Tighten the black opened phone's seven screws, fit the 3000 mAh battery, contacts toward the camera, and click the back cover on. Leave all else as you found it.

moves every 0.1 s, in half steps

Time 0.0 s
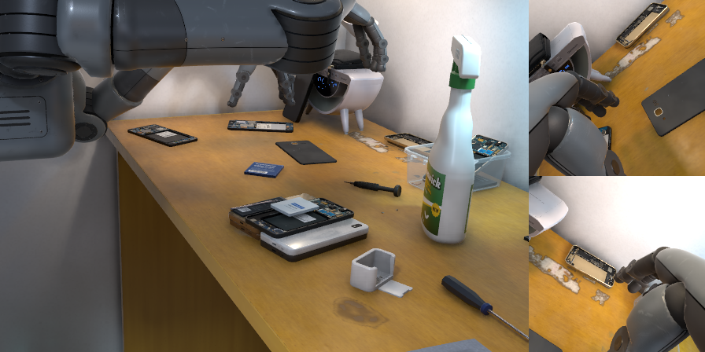C519 R534548549500600500593500536096t517487622i529606624m506607625r482607621e508522453 L498572579500600499407500464096t517513622i529394623m506393625r482393621e409584581

hold
R493506476500504500500
R483516441500512500500
R477524414500516500500
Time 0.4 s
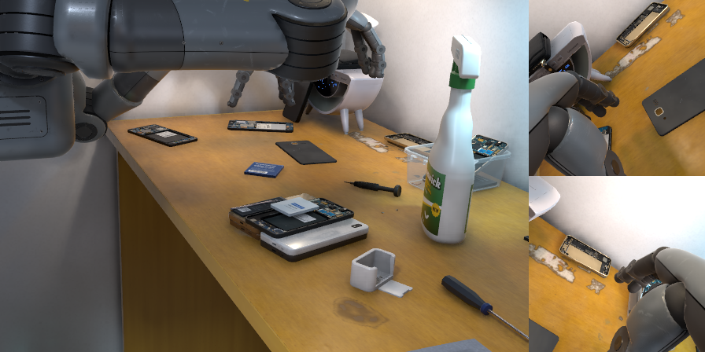C519 R531551541500600500595500531096t517487622i529606623m506607625r482607621e509523448 L498572579500600499407500464096t517513622i529394623m506393625r482393621e409584581

R477526408500518500500
R477526408500518500500
R476526410500518502500e496520423
R474526410498518501500e492520428 Le500500500
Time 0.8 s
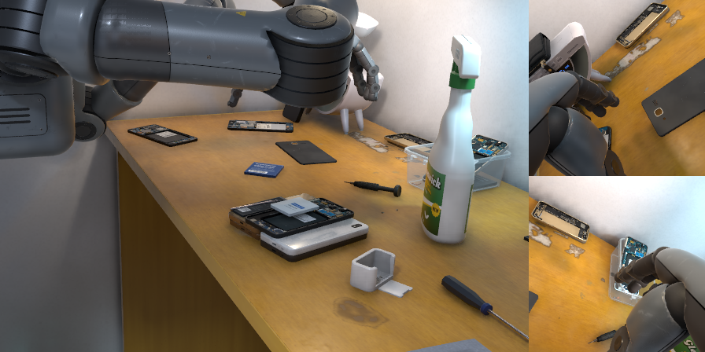C519 R526556521500600501598500518096t517487622i529606623m506607625r482607621e510527431 L498572579500600499407500464096t517513622i529394623m506393625r482393621e409583580

R475526408498518500500
R477528408498518500500e484494420
R476524410500518502500e480480419
R474524410500518502500 Le502502500
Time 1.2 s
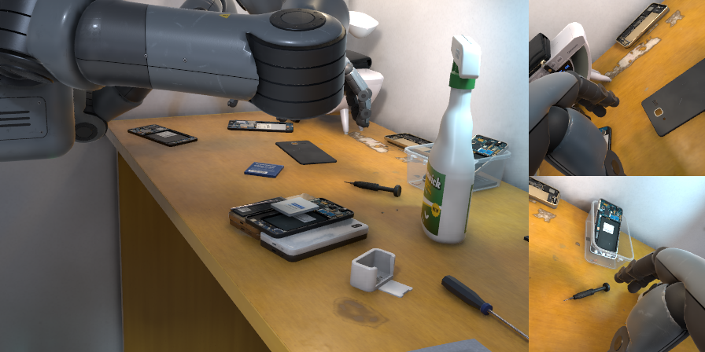C519 R522561504501600500600499507096t517487622i529606623m506607625r482607621e506526414 L498572579500600499407500464096t517513622i529394623m506393625r482393621e409584581

R475526408500518502500
R477524408500518500500
R474528410498518501500
R476524412498518501500
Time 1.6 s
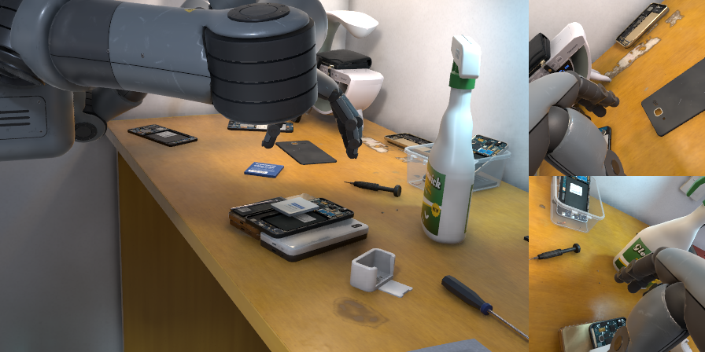C519 R516567485500600501600500494096t517487622i529606623m506607625r482607621e498524397 L498572579500600499407500464096t517513622i529394623m506393625r482393621e409584581

R478526410498518500500
R483518432500512500500
R491508469
hold
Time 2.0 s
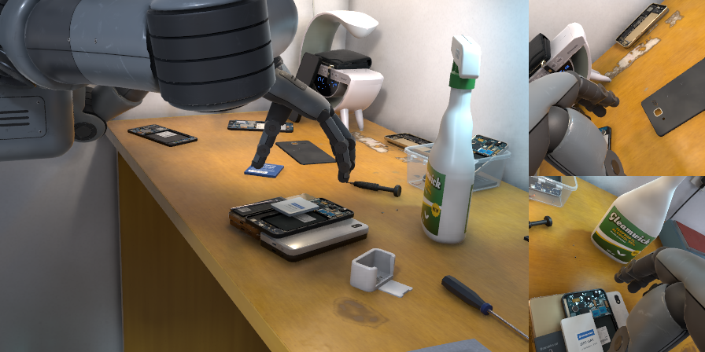C519 R512570471500600501599500485096t517487622i529606623m506607625r482607621e488519385 L498572579500600499407500464096t517513622i529394623m506393625r482393621e409583581

hold
hold
hold
hold
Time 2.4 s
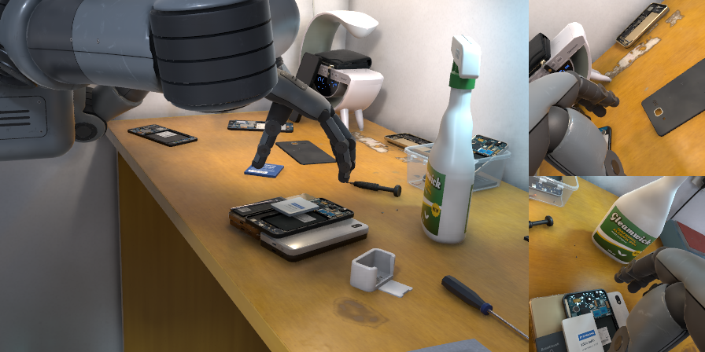C519 R512570471500600500599500485096t517487622i529606623m506607625r482607621e488519385 L498572579500600499407500464096t517513622i529394623m506393625r482393621e409583581

hold
hold
Re502502500 Le492494498
Re504498501 Le488488497
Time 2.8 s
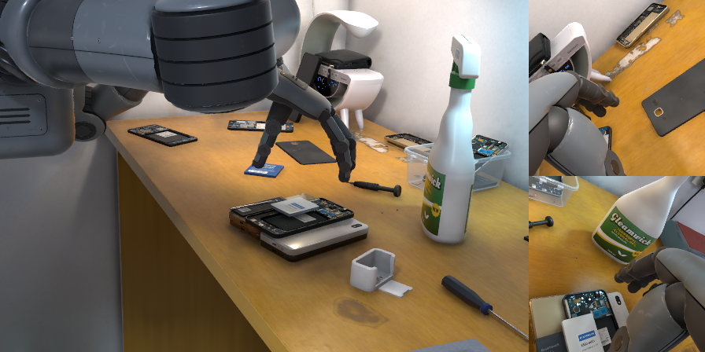C519 R513570471500600500599500485096t517487622i529606623m506607625r482607621e488519385 L498572579500600499407500464096t517513622i529394623m506393625r482393621e409583580

Re502492500 Le486486497
R500502500e502488500 L500502500e485486494
Re501486502 Le483484494
Re501486502 Le481480493
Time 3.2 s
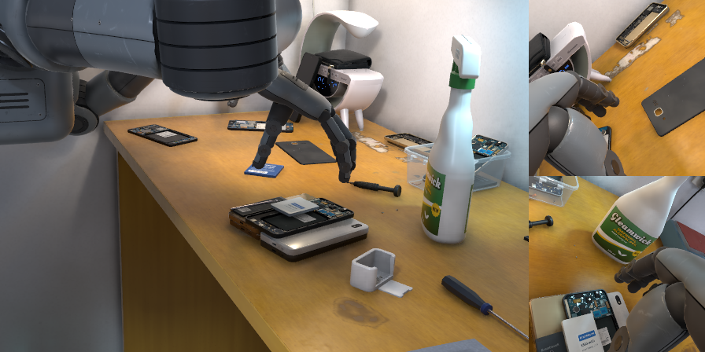C519 R513571471500600500599500485096t517487622i529606623m506607625r482607621e489517386 L498572579500600499407500464096t517513622i529394623m506393625r482393621e406580579

Re501484502 Le481478493
R500502500500502500500e501482502 Le479476493
Re501482502 Le479474493
Re501480502 L500502500e477470492
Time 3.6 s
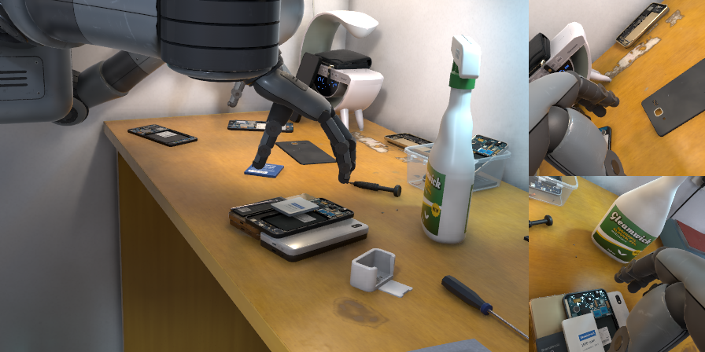C519 R513571471500600500599500484096t517487622i529606623m506607625r482607621e489513386 L498572579500600500407500464096t517513622i529394623m506393625r482393621e402574578

Re500478502 Le478468491
Re500478502 Le478466491
Re500480502 L500500500e478466491
Re500480502 Le480464491
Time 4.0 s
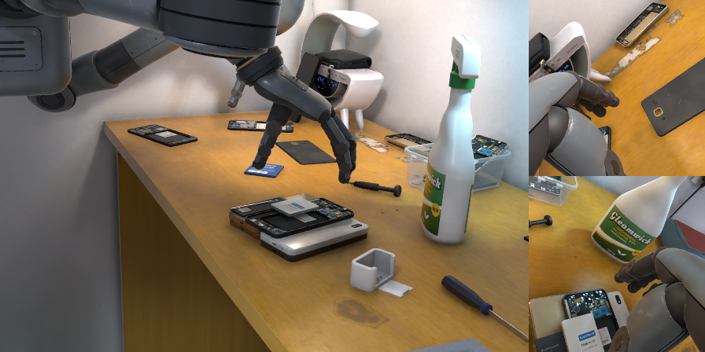C519 R513571471500600500599500484096t517487622i529606623m506607625r482607621e489508387 L498573579500600499407500464096t517513622i529394623m506393625r482393621e397567576

R500500500e500478502 Le480464491
Re500478502 Le481464491
Re499480504 Le484464490
Re499480504 Le484464490
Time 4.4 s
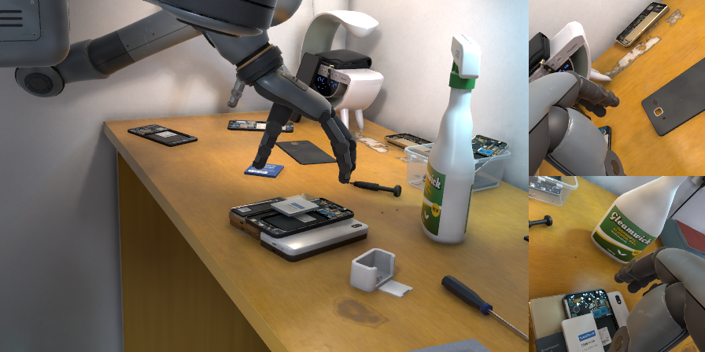C519 R513571471500600500599500484096t517487622i529606623m506607625r482607621e489504387 L498573579500600500407499464096t517513622i529394623m506393625r482393621e393559574

Re499480504 Le486462490
Re499480504 L500500500e486462490
Re499480504 Le486462490
Re499480504 Le488462491
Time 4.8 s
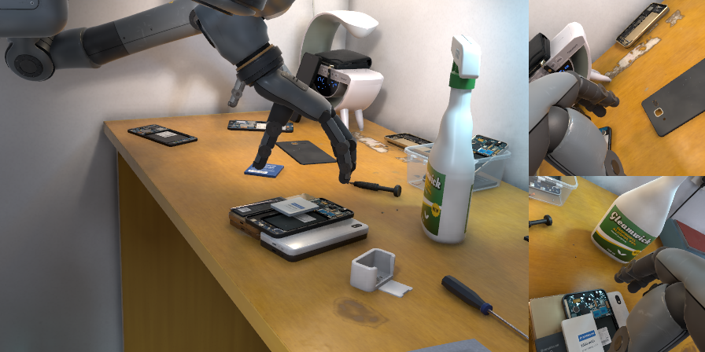C519 R513571471500600500599500484096t517487622i529606623m506607625r482607621e489500388 L498573579500600500407499464096t517513622i529394623m506393625r482393621e390551572

Re499480506 Le488462491
Re499480506 Le490462491
Re499480506 Le492462492
Re499480506 L500500500e492462492
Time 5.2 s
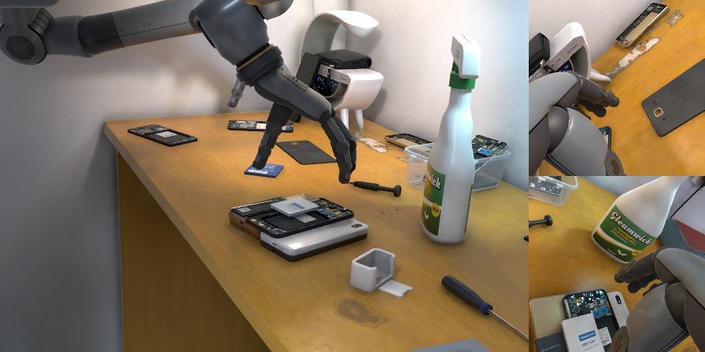C519 R513571471500600500599500484096t517487622i529606623m506607625r482607621e489495389 L498573579500600500407499464096t517513622i529394623m506393625r482393621e388543570

Re497480505 Le494462492
R500500500e497480505 Le494462492
Re497482505 Le496466493
R500498500e497486505 L500498500e497474495
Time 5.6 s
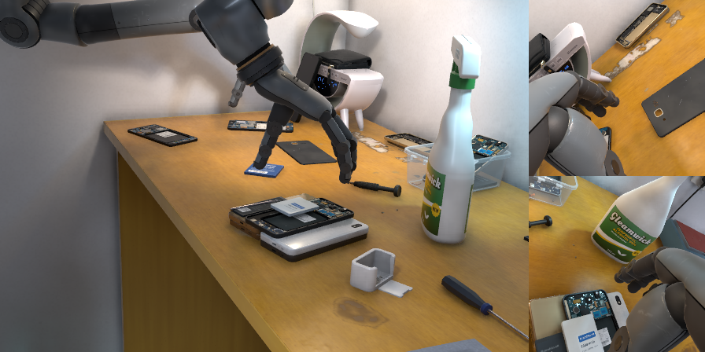C519 R513571471500600500599500484096t517487622i529606623m506607625r482607621e488491391 L498573579500600500407499463096t517513622i529394623m506393625r482393621e387535569

Re499488504 Le497480495
Re499490504 Le499484496
Re500492502 Le499486498
hold
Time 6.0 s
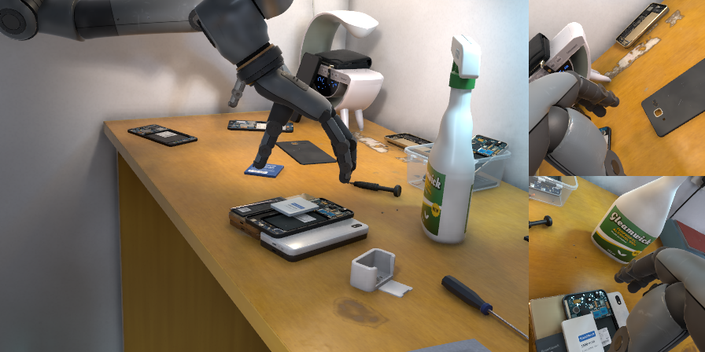C519 R513571471500600500599500484096t517487622i529606623m506607625r482607621e488489391 L498573579500600499407499463096t517513622i529394623m506393625r482393621e386531568

Re500496502 Le500492498
hold
hold
hold
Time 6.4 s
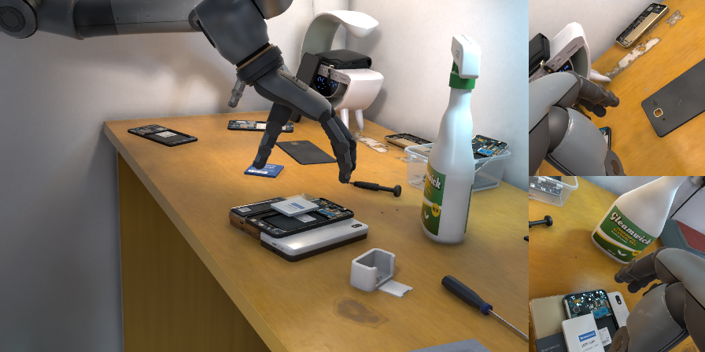C519 R512571471500600500599500484096t517487622i529606623m506607625r482607621e488489392 L498573579500600500407500464096t517513622i529394623m506393625r482393621e386530568

hold
B500500499
B500500490
B500500473
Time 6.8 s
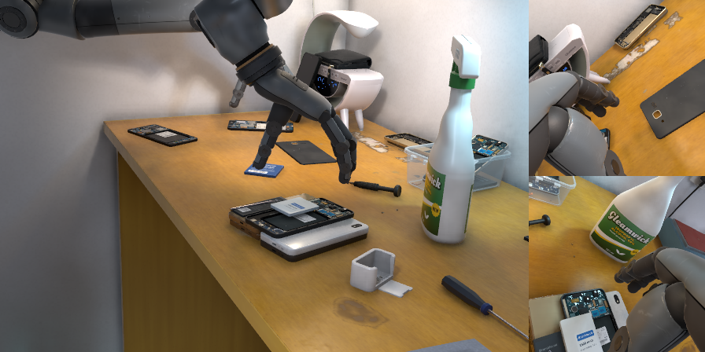C519 R512570470500600500599500483096t517487622i529606623m506607625r482607621e487489391 L500573578500600499406500465096t517513622i529394623m506393625r482393621e387531568

L502498499 B500500454
R501500496 B500500441
R499500494 L501498494 B500500436
B500500437
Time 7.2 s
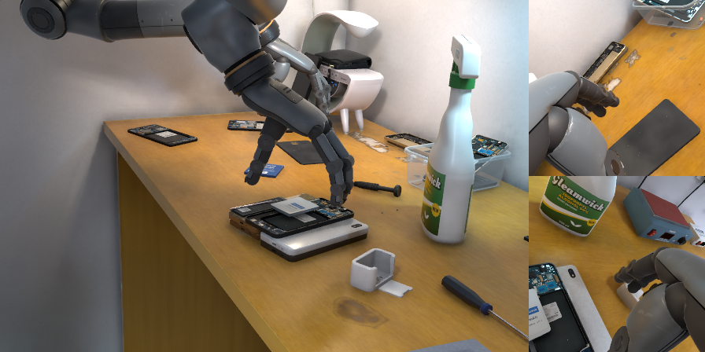C519 R509571449500600500594500466096t517487622i529606623m506607625r482607621e472488378 L515572558500600500402500482096t517513622i529394623m506393625r482393621e401531568

B500500446
B500500461
L499500504 B500500480
R501498504
